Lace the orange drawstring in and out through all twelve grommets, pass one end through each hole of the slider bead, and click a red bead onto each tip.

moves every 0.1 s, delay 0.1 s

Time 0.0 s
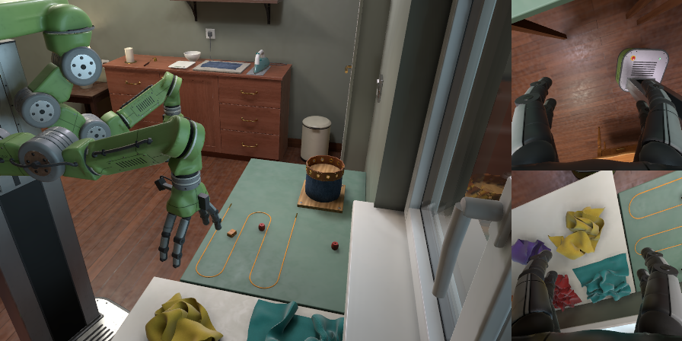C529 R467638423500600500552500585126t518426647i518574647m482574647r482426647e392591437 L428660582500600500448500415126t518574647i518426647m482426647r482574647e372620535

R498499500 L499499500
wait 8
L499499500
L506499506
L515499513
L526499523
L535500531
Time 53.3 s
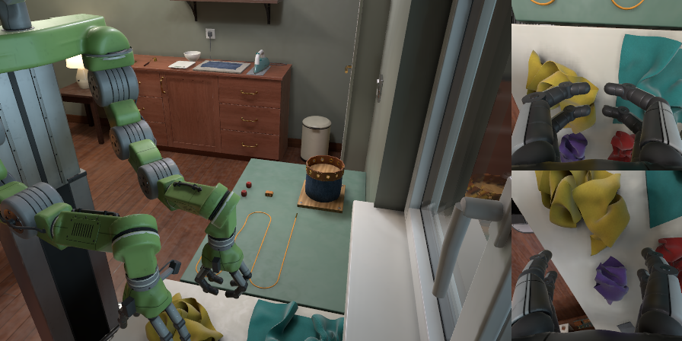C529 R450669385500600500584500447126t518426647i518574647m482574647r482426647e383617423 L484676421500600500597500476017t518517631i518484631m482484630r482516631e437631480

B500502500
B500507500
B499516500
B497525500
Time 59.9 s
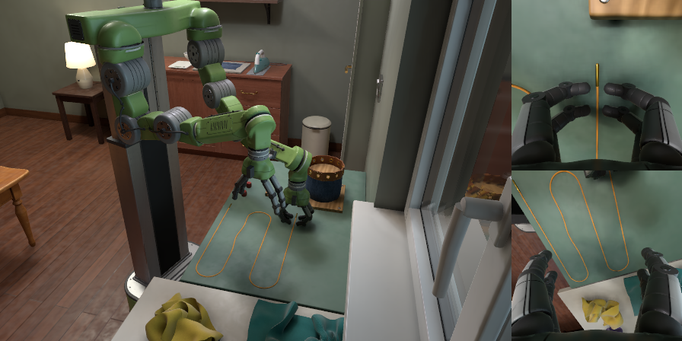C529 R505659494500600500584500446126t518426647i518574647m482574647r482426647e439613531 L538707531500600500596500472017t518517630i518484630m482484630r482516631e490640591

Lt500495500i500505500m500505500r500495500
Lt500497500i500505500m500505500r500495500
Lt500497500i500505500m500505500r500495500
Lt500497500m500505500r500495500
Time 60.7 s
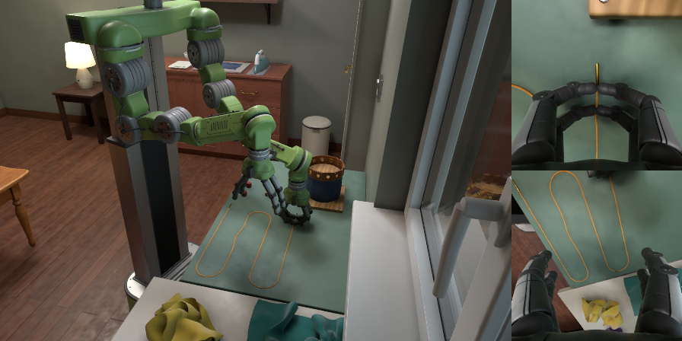C529 R505659494500600500584500446126t518426647i518574647m482574647r482426647e439613531 L538707531500600499596500472000t518508631i518493631m482493632r482507632e490640591

Lt500498499i500504498m500504497r500496497
Lt500495498i500507497m500507495r500493495
hold
hold
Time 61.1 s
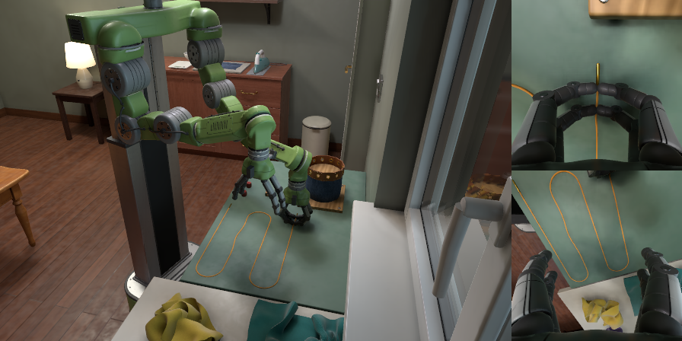C529 R505659494500600500584500446126t518426647i518574647m482574647r482426647e439613531 L539707531500600499596500472000t518508630i518493631m482493631r482506632e490640591

hold
hold
L499499502t500494497i500509495m500510494r500490494
L499495502t500493496i500512493m500512492r500488492
L499492501t500492495m500513491r500487491
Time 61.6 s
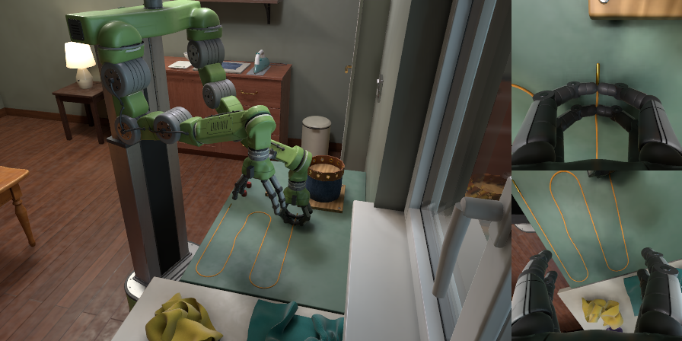C529 R505659494500600500584500446126t518426647i518574647m482574647r482426647e439613531 L538707531500600500596500472000t518508631i518493631m482493631r482506632e490640591

L499490501
L499489501m500513492
L499488501
L499486501
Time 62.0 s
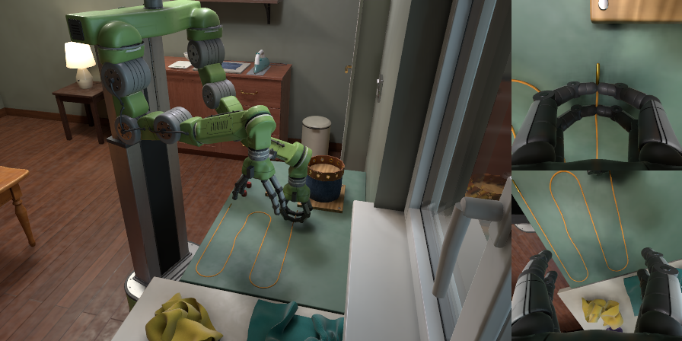C529 R505659494500600500584500446126t518426647i518574647m482574647r482426647e439613531 L538703531500600499596500472000t518508631i518493631m482494631r482506631e489640592

L499486501
L499490501
hold
hold
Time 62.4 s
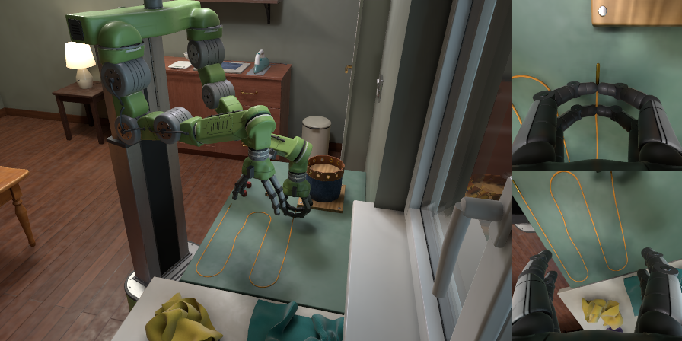C529 R505659494500600500584500446126t518426647i518574647m482574647r482426647e439613531 L538698531500600499596500472000t518508631i518493631m482494631r482506631e489639592

L500499501
hold
hold
R496499497500497500500 L499489501
R494498492500495500500 L499478501
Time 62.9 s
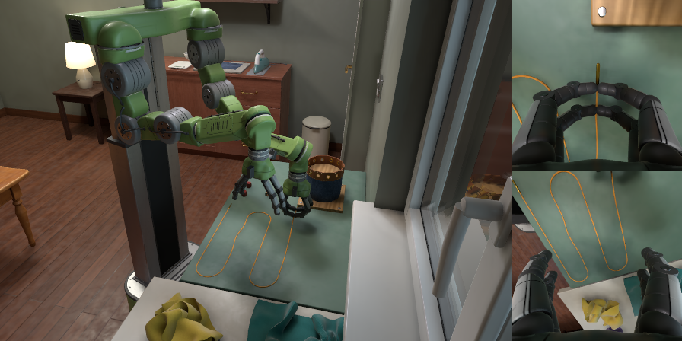C529 R505659494500600500584500446126t518426647i518574647m482574647r482426647e439613531 L538698531500600500596500472000t518508631i518493631m482494631r482506631e489639591

R492497490500494500500 L499464500
R492497489500493500500 L498457497500497501500
R490497485500490500500 L496458483496488502500
R488497481500488500500 L494467468493477504500
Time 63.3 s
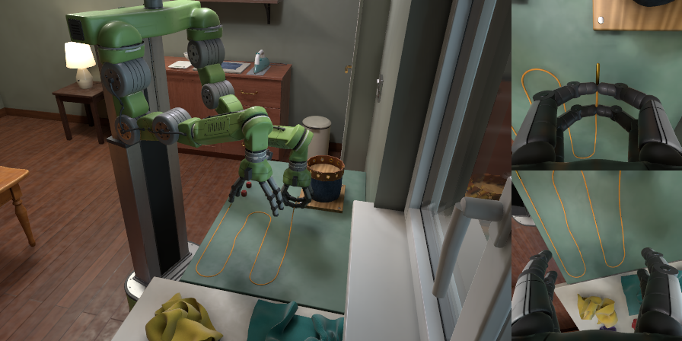C529 R503658490500600500589500454126t518426647i518574647m482574647r482426647e438613529 L538686531500600499596500474000t518507631i518493631m482494631r482506631e490635591

R486497478499487500500 L492475459491470506500
R485496477499487500500 L491479455490468507500
R485495476500486500500 L491481455490468508500
R484495475500484500500 L491481455490469509500
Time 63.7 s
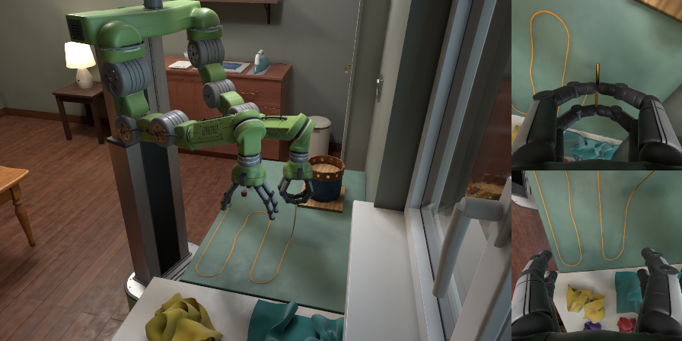C529 R498657481500600500595500470126t518426647i518574647m482574647r482426647e437613525 L535675515496599487599506511000t518507631i518493631m482494631r482506631e492626584

R483496474499484500500 L491480456489469510500
R483495474499484500500 L492481456490469511500
R484495477499485500500 L492481456490469512500
R486496479500486500500 L492481455490469514500
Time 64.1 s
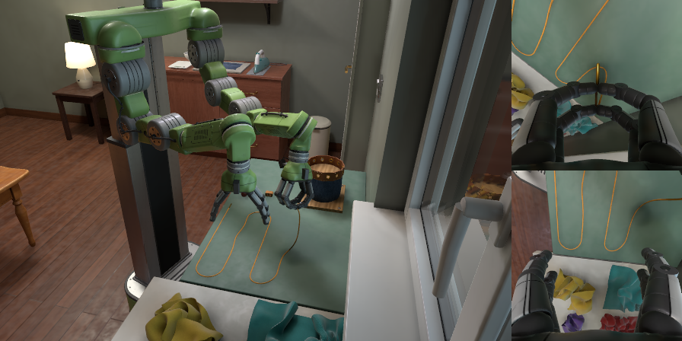C529 R491655470500600500600500493126t518426647i518574647m482574647r482426647e436613520 L532667496491595471583523550000t518507631i518493631m482494631r482506631e494618577

R487497480500487501500e499495488 L491482456490470515500
R487496481499488501500e499492489 L492481457491471516500
R489496485499491500500 L492483461492474516500
R492497489499493500500 L494485466492477515500
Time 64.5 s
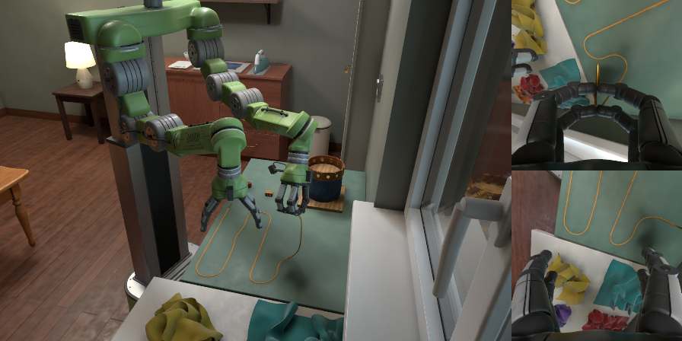C529 R486654460500600500599500512126t518426647i518574647m482574647r482426647e435612515 L529660476488589456549544575000t518507631i518493631m482494631r482506631e495607570

R494497492500494500500 L495488474494483511500
R495497493500495500500 L497491483495488508500
R496498496500497500500 L498494492497494504500
hold
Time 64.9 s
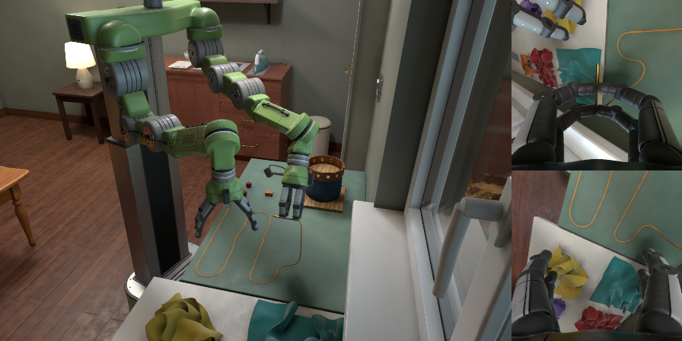C529 R483653456500600500598500521126t518426647i518574647m482574647r482426647e435611513 L527655464486583446520556580000t518507631i518493631m482494631r482506631e496598565

R499499502499500500500
hold
hold
hold
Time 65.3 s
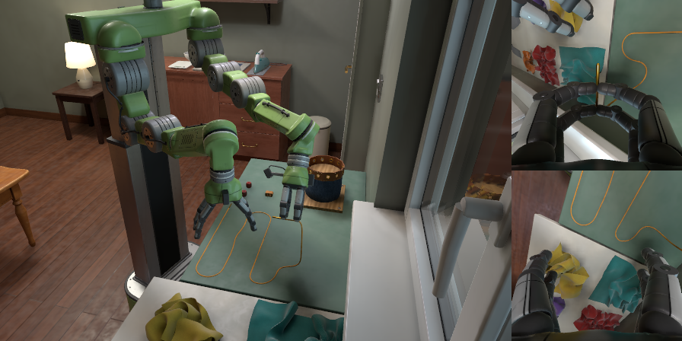C529 R483653455500600500598500522126t518426647i518574647m482574647r482426647e434611513 L527655463485582445518557580000t518507631i518493631m482494631r482506631e496597564

hold
L498499504e500505502
Le499506502
hold
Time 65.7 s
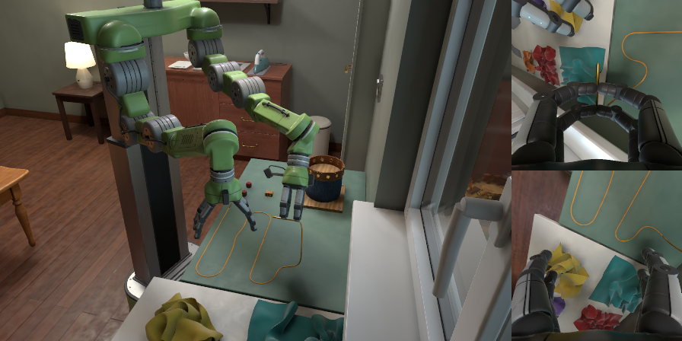C529 R483653455500600500598500522126t518426647i518574647m482574647r482426647e434611513 L527655463486582445518557580000t518507631i518493631m482494631r482506631e496598564

hold
hold
hold
B500503502
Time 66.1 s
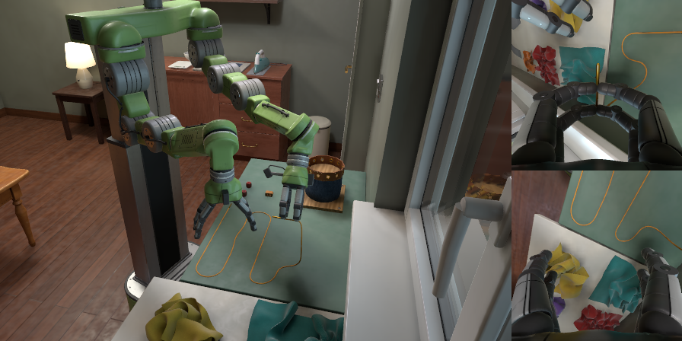C529 R483653455500600500598500522126t518426647i518574647m482574647r482426647e434611513 L527655463486582445518557580000t518507631i518493631m482494631r482506631e496599565

B500514509
B499529519
L502498508 B498543529
B497554537
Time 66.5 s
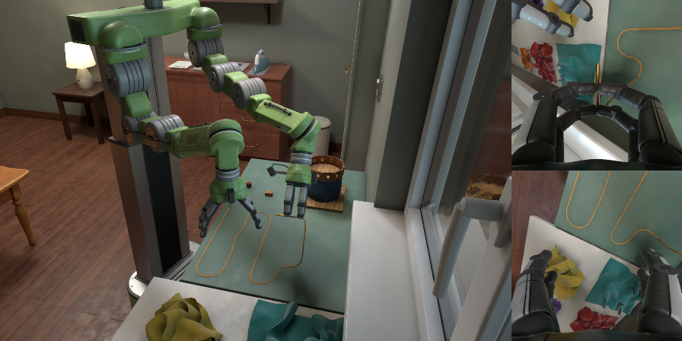C529 R488654460501600500597499524126t518426647i518574647m482574647r482426647e439611518 L532655468487582445516557581000t518507631i518493631m482494631r482506631e500599571

L501497510 B497561541
B496563542
B496560541
L493499499500500500500 B497553537
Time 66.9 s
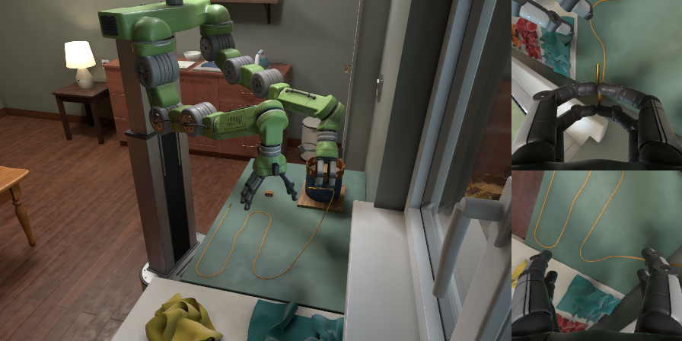C529 R517653493500600499594501535126t518426647i518574647m482574647r482426647e460611543 L559655507493582443507558581000t518507631i518493631m482494631r482506631e514599602

B498542529
B499528519
R498501496 L497501497 B499514509
hold
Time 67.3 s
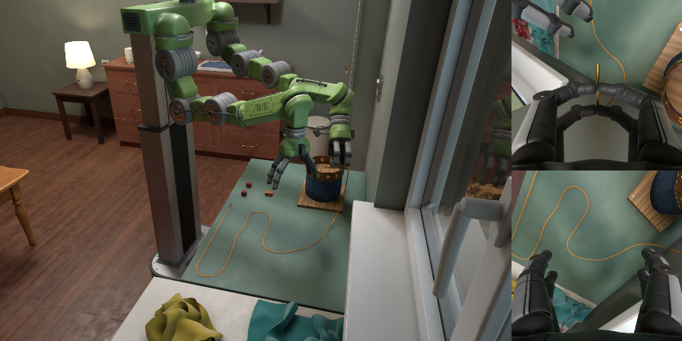C529 R534653519500600499590501543126t518426647i518574647m482574647r482426647e474611563 L575654536498581442500558581000t518507631i518493631m482494631r482506631e522600627

hold
hold
hold
hold
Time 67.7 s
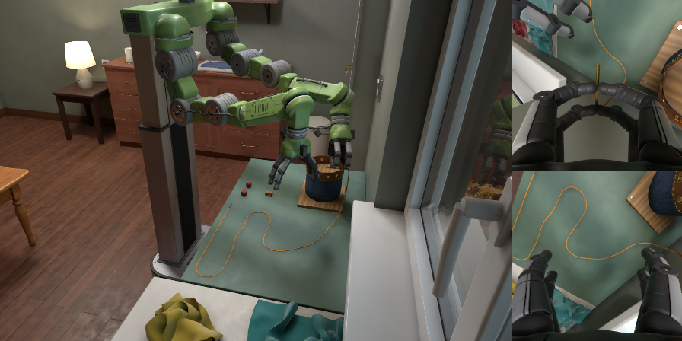C529 R534654517500600500590500543126t518426647i518574647m482574647r482426647e474611563 L575655535498582443500557582000t518507631i518493631m482494631r482506631e522599628

hold
hold
hold
hold
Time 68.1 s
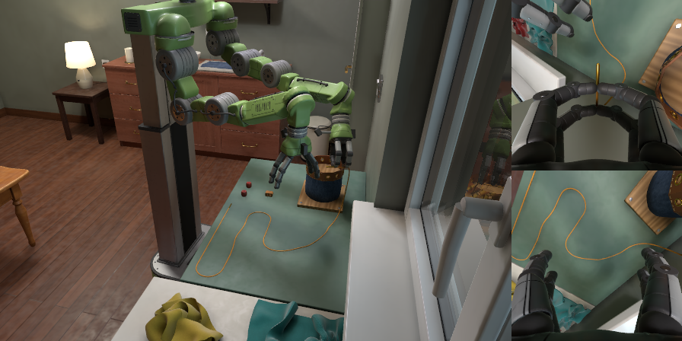C529 R535653519500600499590500543126t518426647i518574647m482574647r482426647e474611564 L576655536498582442499558582000t518507631i518493631m482494631r482506631e523599628

L498499502
hold
R500499504t500502500i500498500m500498500r500502500
R504499510500496499500t500508500i500492500m500492500r500508500 L503500508497500500500
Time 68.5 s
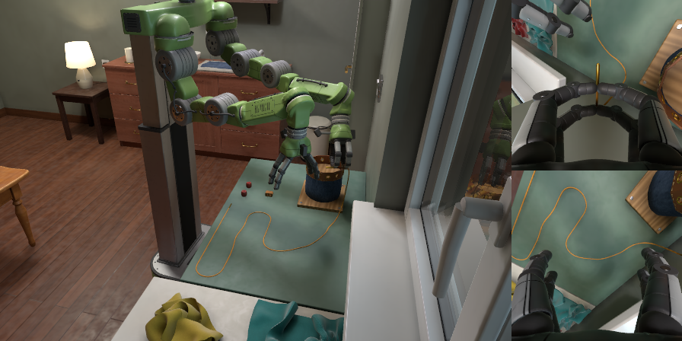C529 R534653518500600500590500543126t518426647i518574647m482574647r482426647e474611564 L575655536498582443499557582000t518507631i518493631m482494631r482506631e523599628

R510500516500491499500t500512500i500488500m500488500r500512500 L508502513494500500500
R517501525499484498500t500511500i500489500m500489500r500511500 L514505519491499500500
R523501534499479497500t500508500i500489500m500489500r500511500 L519505523489499500500
R528503542499474496500t500506500i500489500m500489500r500511500 L522505528488499500500
